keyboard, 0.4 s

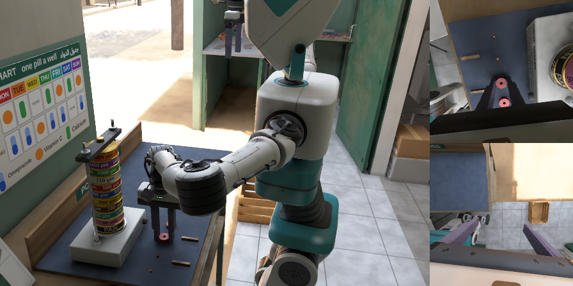R 86 317 1553, 0 100 0, 33 0 94, 128. L -124 706 845, 0 100 0, -98 0 18, 31. Base. Camera 1596, 1 43 90, 100 -3 0

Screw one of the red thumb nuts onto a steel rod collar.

L> a3 r73 s5 q3 x31
